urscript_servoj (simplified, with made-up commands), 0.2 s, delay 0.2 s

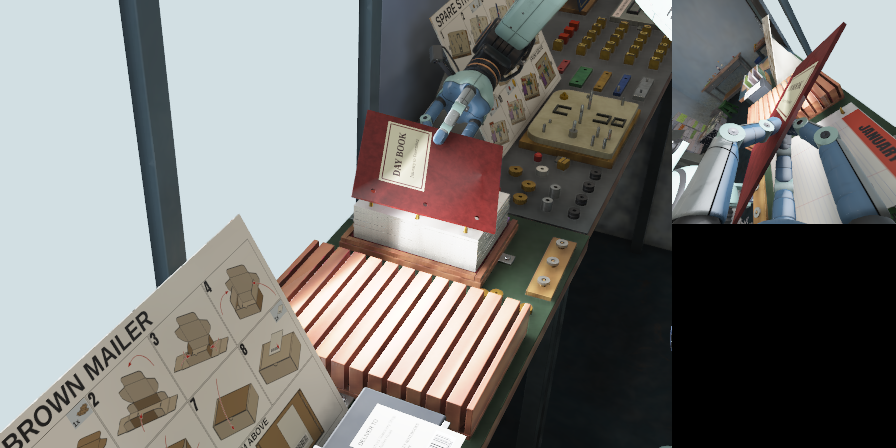R joints 16 51 85 60 95 8, 482 74 183, -20 94 -27, 45 -16 -88, 0, tips 0 -12 146, 5 3 146, -5 3 146. Torso joints 289. Base. Camera -257 1131 894, 55 -62 -56, -74 -67 0
servoj([0.2829, 0.8882, 1.4860, 1.0412, 1.6514, 0.1356])
rq_move(255)
set_thumb([0.000, -0.012, 0.146])
set_index([0.005, 0.003, 0.146])
set_middle([-0.005, 0.003, 0.146])
set_torso([0.289])
set_base([0.000, 0.000, 0.0000])

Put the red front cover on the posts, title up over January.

servoj([0.3660, 1.0300, 1.4650, 1.1635, 1.7159, 0.2594])
rq_move(210)
set_thumb([0.000, 0.011, 0.132])
set_index([-0.022, -0.012, 0.122])
set_middle([0.023, -0.014, 0.121])
set_base([0.000, 0.000, -0.0001])
